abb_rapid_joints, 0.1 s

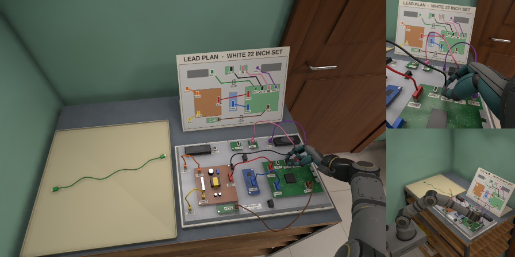R joints 39 42 -5 79 67 58 -54, 555 -224 913, 16 61 -78, 98 -22 2, 6, tips 13 26 104, 15 51 106, 5 38 53. Torso joints 486. Base. Camera 229 149 1601, 58 -7 -81, -12 -99 0
MoveAbsJ [38.5,42.2,-5.1,78.6,66.6,57.7,-53.8], vmax, fine, tool0;
g_MoveTo 5.9;
Set_thumb [12.5,25.8,104.4];
Set_index [14.8,50.9,105.6];
Set_middle [5.3,37.7,53.1];
Set_torso [486.2];
Set_base [0.0,0.0,0.0];

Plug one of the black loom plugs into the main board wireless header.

MoveAbsJ [39.4,51.1,-5.0,63.3,61.7,67.8,-52.8], vmax, fine, tool0;
g_MoveTo 0.0;
Set_thumb [14.0,38.6,100.5];
Set_index [16.0,36.9,100.4];
Set_middle [5.3,37.8,53.1];
